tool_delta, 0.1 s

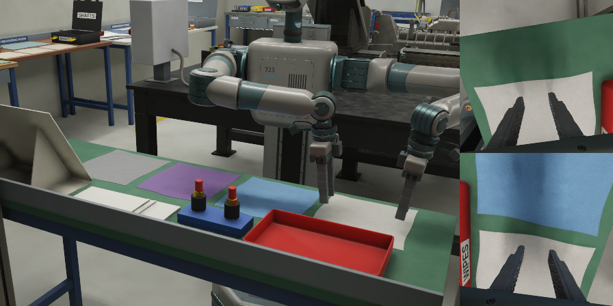R 283 595 1310, 11 99 -5, 45 0 89, 45. L 468 595 1216, -11 99 6, -45 0 -89, 45. Base. Camera 645, 1 34 94, 100 -1 0

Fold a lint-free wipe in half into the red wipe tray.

R500500519 L504500519500500500500
